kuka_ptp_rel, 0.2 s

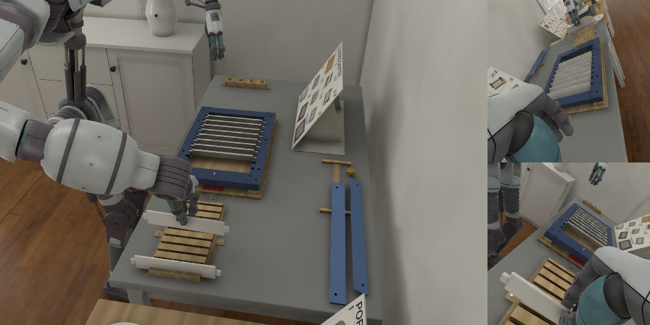R joints 64 84 -79 99 124 -60 -93, 461 -490 916, 1 0 -100, 1 100 0, 0, tips 21 47 153, 29 67 154, 5 67 154. L joints 45 107 -69 128 122 -32 -66, 342 432 992, 1 0 -100, -46 89 0, 50, tips 22 -23 153, 29 -93 155, 6 -93 154. Torso joints 556. Base. Camera 757 -1329 1736, -13 80 -59, 99 16 0

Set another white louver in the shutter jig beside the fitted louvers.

R: PTP_REL {A1 -1.62, A2 -1.50, A3 1.10, A4 2.54, A5 4.26, A6 2.60, A7 0.02}
L: PTP_REL {A1 0.05, A2 0.13, A3 -0.12, A4 0.09, A5 0.11, A6 0.09, A7 -0.17}
L: GRIP(49.9)
